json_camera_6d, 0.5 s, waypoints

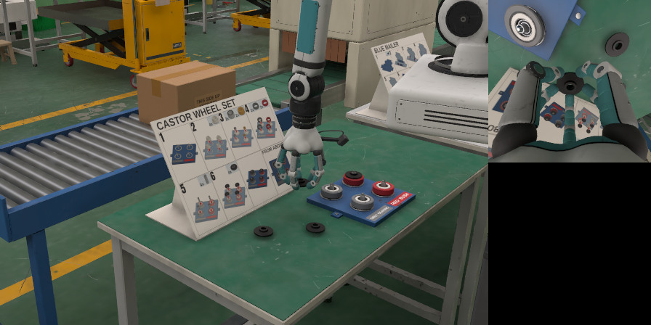R 147 45 1518, -1 92 39, -90 16 -41, 43, tips 0 -28 147, 28 -9 146, 19 25 147, -18 25 147, -27 -9 146. Base. Camera 722, 1 -92 -39
{"arm": {"position": [0.147, 0.045, 1.518], "rotation": [0.437, 0.356, -0.826, -0.899, 0.160, -0.407], "gripper": 0.043, "thumb": [0.000, -0.028, 0.147], "index": [0.028, -0.009, 0.146], "middle": [0.019, 0.025, 0.147], "ring": [-0.018, 0.025, 0.147], "little": [-0.027, -0.009, 0.146]}, "base": [0.000, 0.000, 0.000]}

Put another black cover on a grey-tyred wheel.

{"arm": {"position": [0.227, 0.031, 1.570], "rotation": [0.437, 0.355, -0.826, -0.899, 0.162, -0.406], "gripper": 0.028, "thumb": [0.000, -0.021, 0.144], "index": [0.020, -0.006, 0.143], "middle": [0.012, 0.017, 0.143], "ring": [-0.011, 0.016, 0.143], "little": [-0.019, -0.006, 0.143]}, "base": [0.000, 0.000, 0.000]}
